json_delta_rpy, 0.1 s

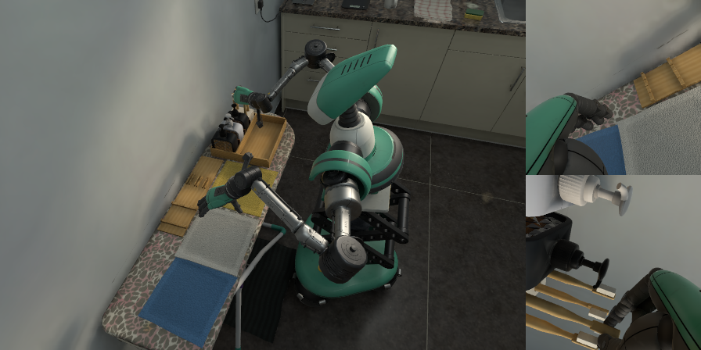R 592 -273 955, 25 -89 -37, 97 25 4, 1, tips 16 35 124, 16 56 126, 7 45 62, -10 43 56, -22 41 51. L 431 379 995, 0 0 -100, -98 -17 0, 96, tips 15 12 123, 21 -106 124, 4 -107 125, -13 -107 122, -28 -105 102. Base. Camera 75 925 1903, 23 -61 -76, -95 -30 -5

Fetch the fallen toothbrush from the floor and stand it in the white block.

{"right": {"grip": 0.00, "thumb": {"thumb_x": -2.0, "thumb_y": -5.0, "thumb_z": 2.0}, "index": {"index_x": -1.0, "index_y": 5.0, "index_z": 2.0}}}
